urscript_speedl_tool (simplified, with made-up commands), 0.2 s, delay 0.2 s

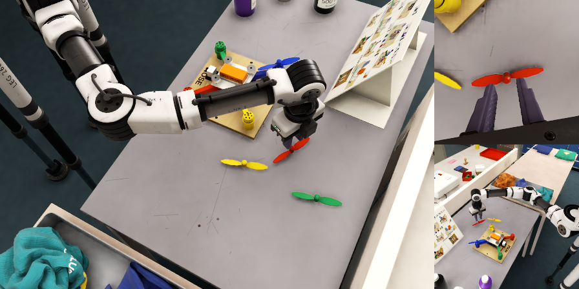R 123 841 476, 0 100 0, 82 0 58, 27. Base. Camera 896, -6 87 49, 100 7 0

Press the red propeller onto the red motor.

speedl(in_tool([-0.001, 0.000, 0.018, 0.00, 0.00, 0.00]), a=5)
rq_move(193)
set_base([0.000, 0.000, 0.00])
